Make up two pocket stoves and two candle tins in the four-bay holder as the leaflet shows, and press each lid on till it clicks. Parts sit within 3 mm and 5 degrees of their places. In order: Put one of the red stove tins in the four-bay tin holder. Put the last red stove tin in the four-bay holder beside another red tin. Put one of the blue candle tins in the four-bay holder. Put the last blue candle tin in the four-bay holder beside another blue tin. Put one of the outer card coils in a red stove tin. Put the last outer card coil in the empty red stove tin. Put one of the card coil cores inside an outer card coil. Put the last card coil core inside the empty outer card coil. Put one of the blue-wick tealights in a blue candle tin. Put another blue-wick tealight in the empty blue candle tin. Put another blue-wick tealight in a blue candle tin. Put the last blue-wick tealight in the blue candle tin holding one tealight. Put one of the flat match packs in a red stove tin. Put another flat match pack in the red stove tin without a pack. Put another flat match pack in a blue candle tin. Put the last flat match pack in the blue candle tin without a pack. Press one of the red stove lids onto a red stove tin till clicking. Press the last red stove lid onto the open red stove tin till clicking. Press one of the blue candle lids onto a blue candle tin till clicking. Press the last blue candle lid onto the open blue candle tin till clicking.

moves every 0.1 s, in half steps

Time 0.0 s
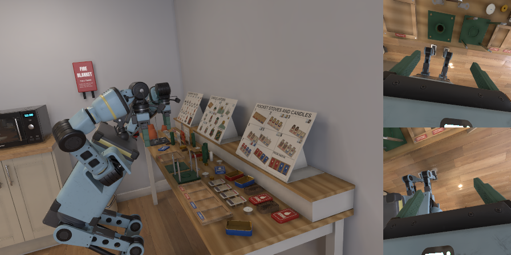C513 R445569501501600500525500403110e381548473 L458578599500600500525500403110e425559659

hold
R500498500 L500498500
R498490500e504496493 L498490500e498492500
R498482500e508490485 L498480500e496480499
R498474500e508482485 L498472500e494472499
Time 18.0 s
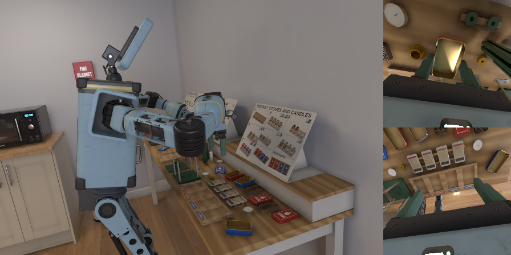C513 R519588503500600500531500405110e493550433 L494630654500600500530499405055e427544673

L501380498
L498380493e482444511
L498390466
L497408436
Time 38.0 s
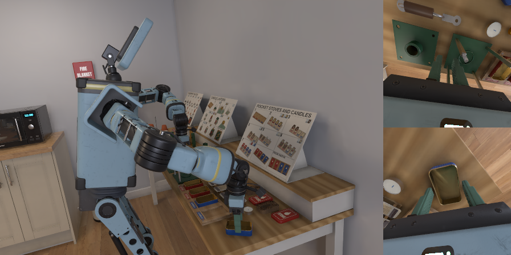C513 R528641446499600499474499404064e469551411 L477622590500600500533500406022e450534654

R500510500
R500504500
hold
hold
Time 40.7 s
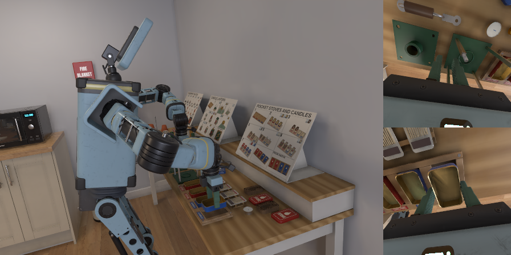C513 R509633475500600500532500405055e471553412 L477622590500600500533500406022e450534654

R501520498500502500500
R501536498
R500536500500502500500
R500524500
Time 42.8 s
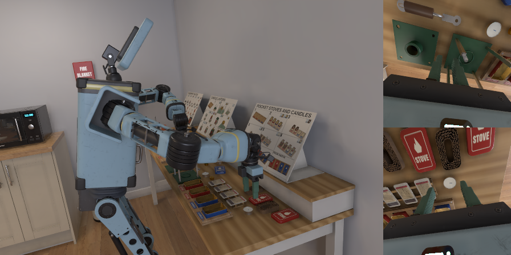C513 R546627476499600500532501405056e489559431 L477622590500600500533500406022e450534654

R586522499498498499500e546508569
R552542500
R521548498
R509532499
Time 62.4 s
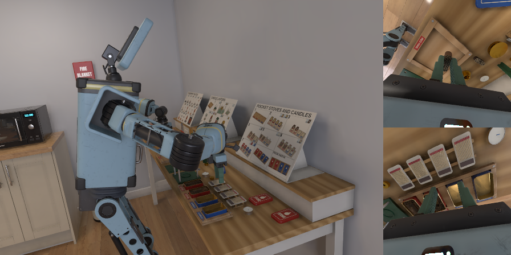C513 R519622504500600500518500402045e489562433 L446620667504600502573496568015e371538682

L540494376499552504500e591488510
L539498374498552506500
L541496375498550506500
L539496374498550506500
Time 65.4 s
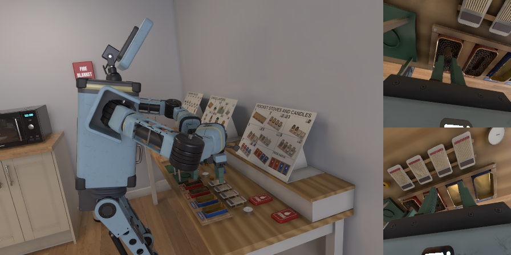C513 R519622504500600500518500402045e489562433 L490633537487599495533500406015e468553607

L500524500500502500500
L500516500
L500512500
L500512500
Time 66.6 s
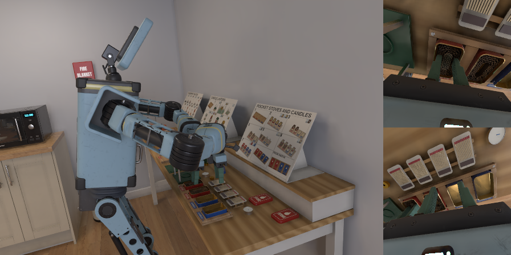C513 R519622504500600500518500402045e489562433 L490639537487599496532500405024e467556605

L496460501
L474442509501498498500
L454438526
L455456564501498498500e497458577
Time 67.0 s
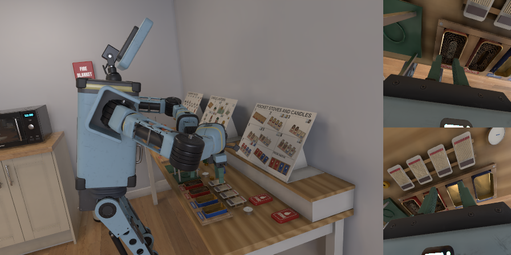C513 R519622504500600500518500402045e489562433 L485628539488599496533500405024e468549612

R500500500 L466484603503496499500e486468600
L475500622503496499500e474478611
L480504626501496498500e463484612
L482504626e454484607
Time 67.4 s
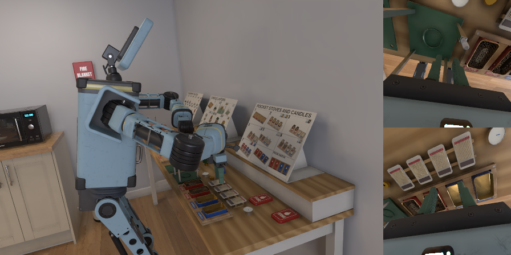C513 R519622504500600500518500402045e489562433 L479626563490599496535500406024e462544634

L482504624503496499500e448484601
L481506622e441484597
L481506622503498499500e432486592
L482504624501496498500e425484588
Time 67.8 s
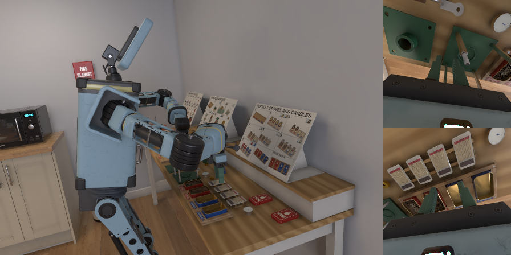C513 R519622504500600500518500402045e489562433 L475627586491600497537500407024e449541655

L482506624501496498500e421484580
L483508622503496499500e417488573
L483504621503498497500e413488563
L483504622501498496500e409490556
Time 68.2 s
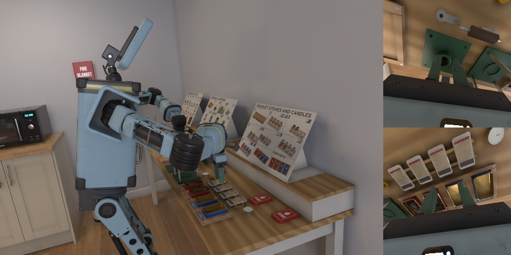C513 R519622504500600500518500402045e489561433 L471628613493600497539500408024e430537671

L483506622501496498500e411492550
L482506624503496499500e414494540
L483506622503496497500e417496533
L485502623e421496526
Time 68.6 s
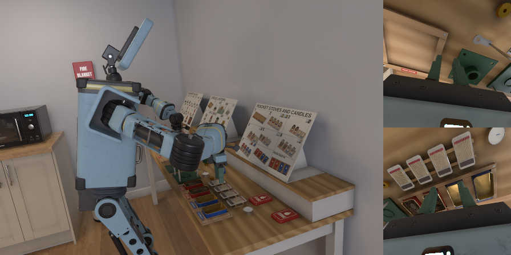C513 R519622504500600500518500402045e489562433 L466629643496600498542500409024e411536680

L483506622501496498500e431500518
L485506623501496496500e440500513
L491504623
L504504621503498499500
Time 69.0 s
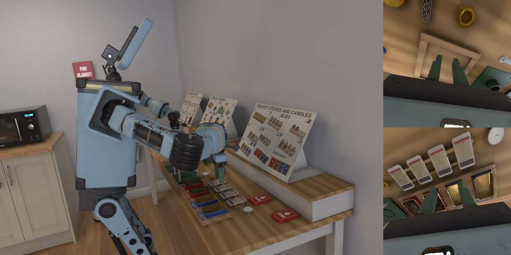C513 R519622504500600500518500402045e489561433 L462630670498600499544500410024e397536683

L524506612503496499500
L549510578501496496500
L564516545
L547522519
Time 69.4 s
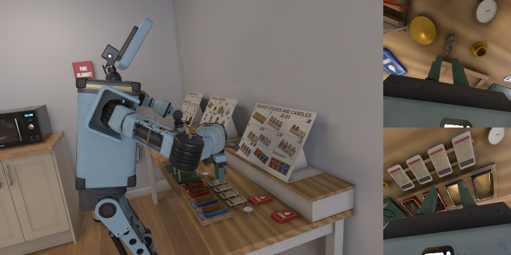C513 R519622504500600500518500402045e489562433 L469632687499600499546499411024e404539681

L521524507503500499500
L506514502
hold
hold
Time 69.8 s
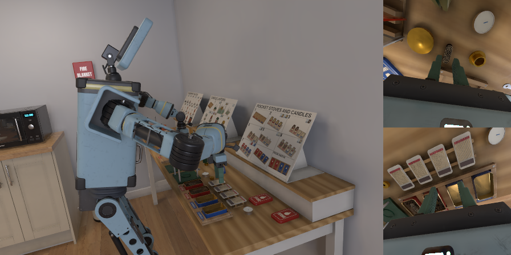C513 R519622504500600500518500402045e489561433 L473636689500600500546500411024e407541680

hold
L503516499500502500500e513502498
L504532501500504500500
L502532501500504500500
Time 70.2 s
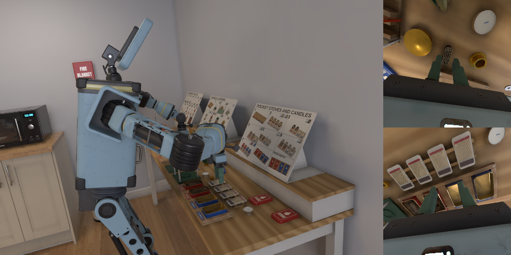C513 R519622504500600500518500402045e489562433 L474639689500600500544500410024e410542680

L502522501
L500514500
hold
L500502500
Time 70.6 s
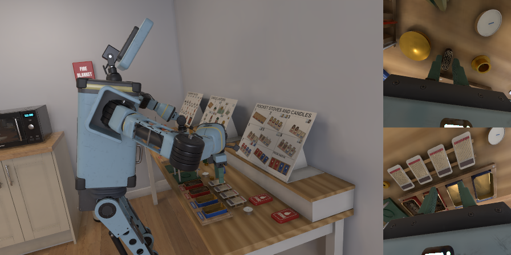C513 R519622504500600500518500402045e489562433 L474642689500600500544500410024e411543679

L500502500500500500488
hold
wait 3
L500500500500500500496
hold
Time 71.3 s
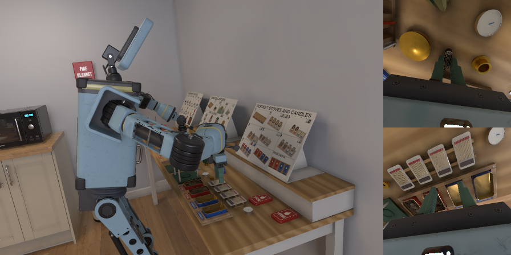C513 R519622504500600500518500402045e489562433 L474643689500600500544500410015e411543679

hold
L498484499
L495464494
L485440481
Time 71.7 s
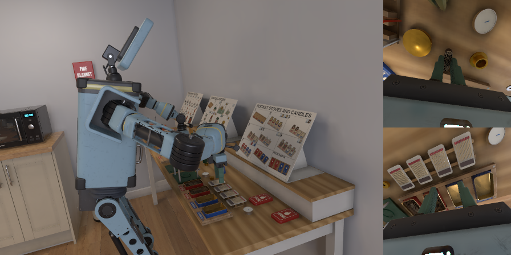C513 R519622504500600500518500402045e489562433 L474639688500600500544500410015e409542680

L470430463
L449444442500502500500e437468514
L437468426
L439484427499502502500
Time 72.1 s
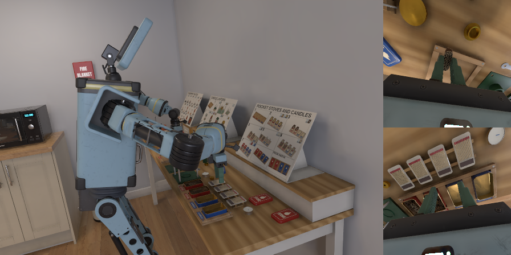C513 R519622504500600500518500402045e489561433 L464627677501600501543500410015e396535683

L448494440e455510505
L462498459
L477500474
hold
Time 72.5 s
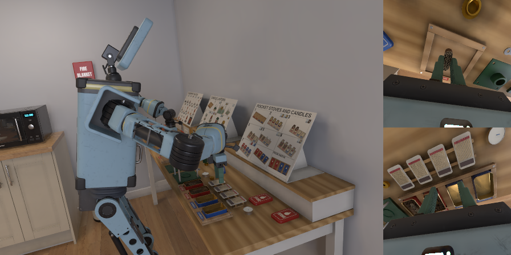C513 R519622504500600500518500402045e489562433 L456626667500600500543500410015e388537683

L497500497
hold
L500500500500502500500
hold
hold
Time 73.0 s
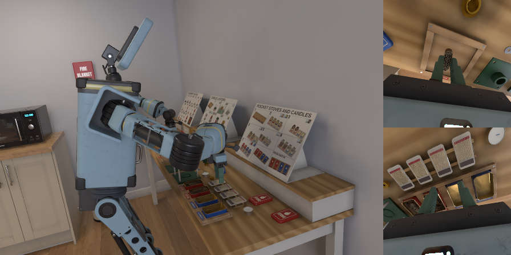C513 R519622504500600500518500402045e489562433 L456626667500600500542500409015e388537683

hold
B500497500
B500492500
B500487500
B500481501
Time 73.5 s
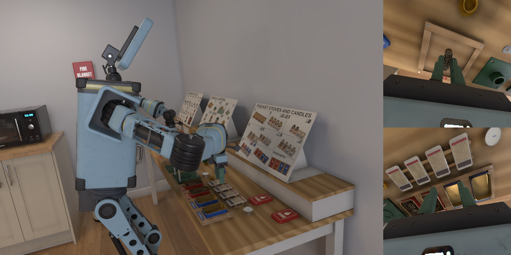C513 R520622501500600500518500402045e490562430 L456626664500600500542500409015e389537681

B501476501
B501472501
L501500498 B501469500
B501467500
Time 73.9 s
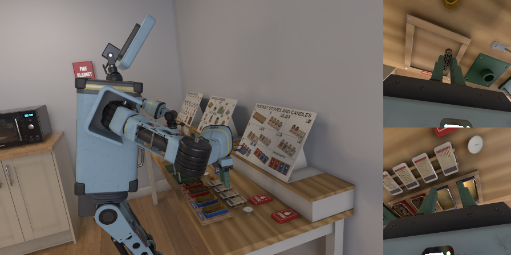C513 R524622490500600500518500402045e494562419 L460626653500600500542500409015e393537670

B501465501
B500464501
B500463501
B501464501
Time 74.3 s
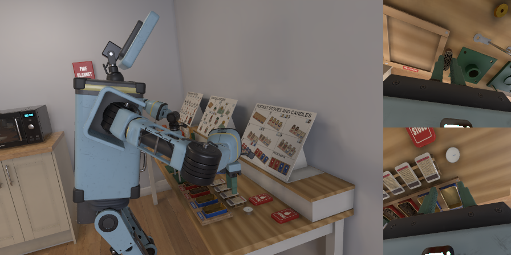C513 R529622476500600500518500402045e500562405 L465626638500600500542500409015e398537655

B501466501
B501469501
B501473500
B501477500
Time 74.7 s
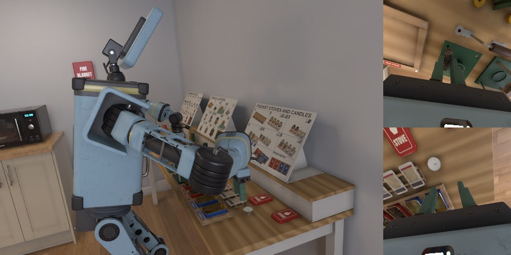C513 R534622463500600500518500402045e505562392 L470626625500600500543500409015e402537642

B500481500
B500486501
B500491501
hold
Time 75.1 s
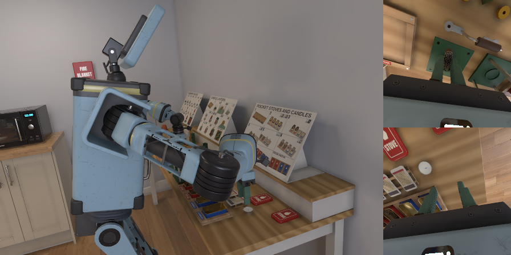C513 R536622457500600500519500402045e507562386 L472626619500600500543500410015e404537636

hold
L497502501
L483500493
L471498478500502500500
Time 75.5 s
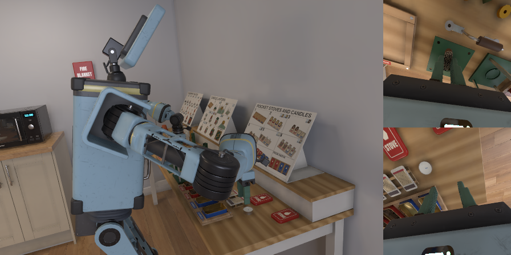C513 R536622458500600500519500402045e507562386 L470626619500600500543500410015e403537636

L479500441
L500502403500504500500
L518502384
L528502379499504502500e596502489
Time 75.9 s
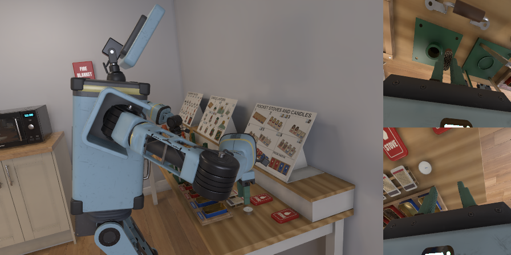C513 R536622457500600500519500402045e507562386 L469627604500600500541500409015e409538636

L533502378499504502500e611502481
L535500379500506500500e614506471
L533502378e613514461
L535500379498504499500e613514450
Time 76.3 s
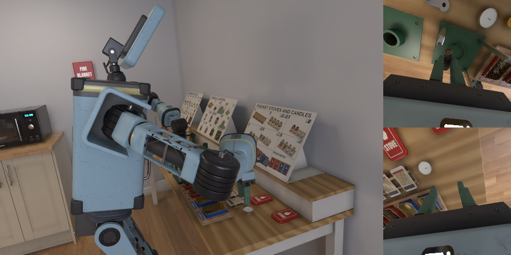C513 R536622457500600500519500402045e507561386 L476627578499600501538501407015e434540630

L534502381498504499500e610518439
L534504381500506500500e607520429
L535502379e600520418
L535502379498504499500e591520412
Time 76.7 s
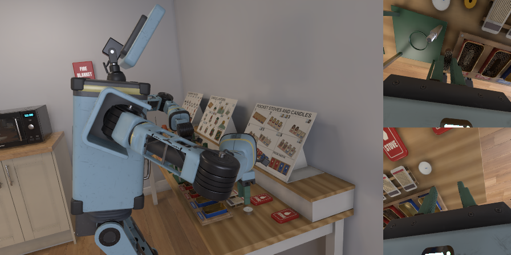C513 R536622457500600500519500402045e507561386 L485628549499600501534501406015e457544615

L534502381498504499500e582520407
L531506384500504500500e573524404
L529508396501504498500e556522411
L525512416498504499500e539518424
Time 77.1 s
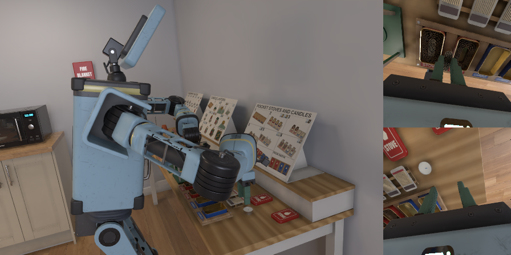C513 R536622457500600500519500402045e507562386 L491628526499600500532501405015e474548595

L515514446
L509516473
L503512490
L501504498
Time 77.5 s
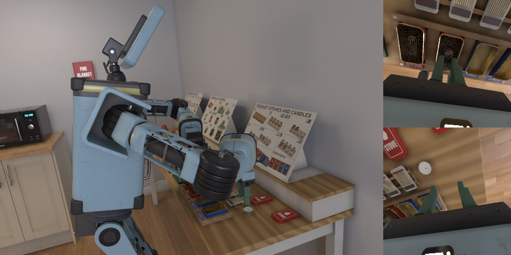C513 R536622457500600500519500402045e507562386 L495631516499600500531500405015e477551587

L500500500501502498500
hold
L500500500500500500500
L500502500
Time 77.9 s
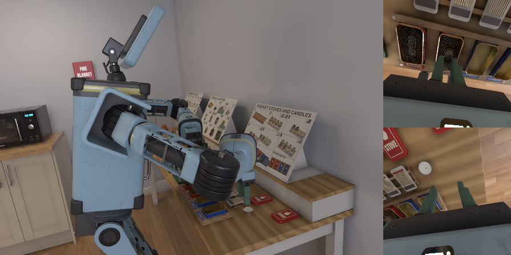C513 R536622457500600500519500402045e507562386 L495632516500600500530500405015e477551587

L503516499
L503528497
L501526496
L500518500500498500500
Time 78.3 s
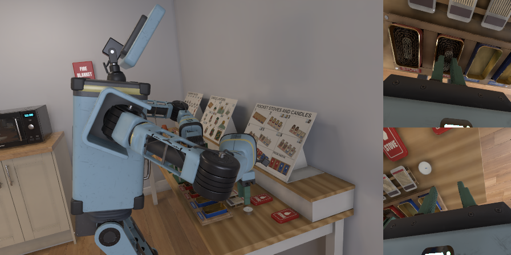C513 R536622457500600500519500402045e507562386 L495636515500600500530500405015e477554586

L500514500
L500512500
L500510500
L500506500500500500510
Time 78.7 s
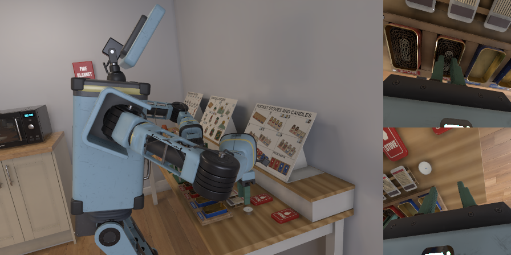C513 R536622457500600500519500402045e507562386 L495639515500600500531500405015e476556586

L500502500500500500509
hold
hold
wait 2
L500482500
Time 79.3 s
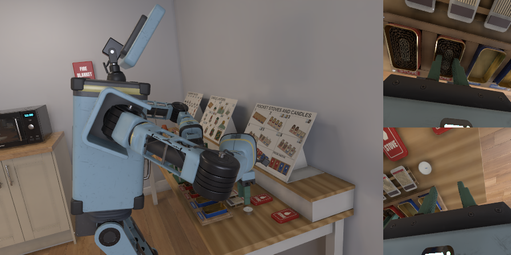C513 R536622457500600500519500402045e507562386 L495639515500600500531500405024e476556586

L503460505501500498521
L511442525503496497500
L520438550504492495500e491450541
L532460584504490493500e477456560
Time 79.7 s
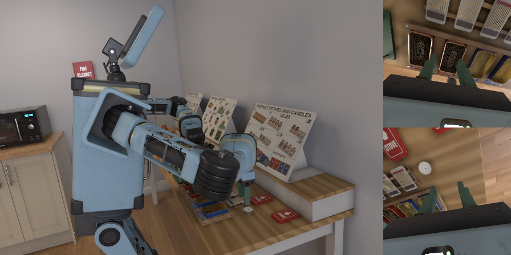C513 R536622457500600500519500402045e507562386 L498627523503600502535500406045e476548591

L541488610504490493500e465472571
L547504622505490491500e457482570
L547506622505490491500
L548504620505490491500
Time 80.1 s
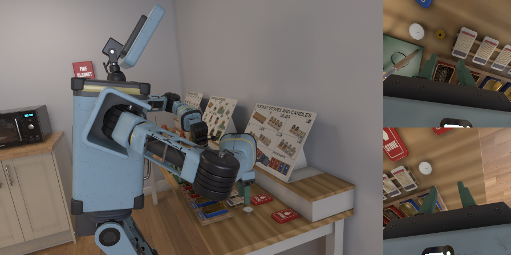C513 R536622457500600500519500402045e507561386 L508627549509599506542501409045e466543606

L545508622505490491500
L547508622505488491500e459492543
L547506622505488491500e463490536
L547506622505490491500e467496531
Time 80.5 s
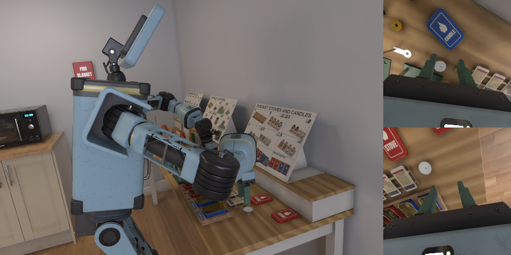C513 R536622457500600500519500402045e507562386 L517628576514598510549502413045e457542616

L545506622505490491500e469502526
L548508620505490491500e475504519
L547510616504490489500e481506513
L537520602503490490500
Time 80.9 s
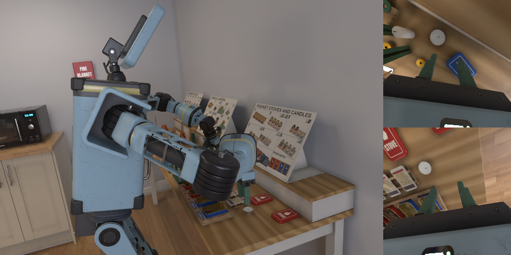C513 R536622457500600500519500402045e507562386 L526630599519597514555501416045e451543620

L531522581502492492500
L520526550
L509524524
L504514506503500499500
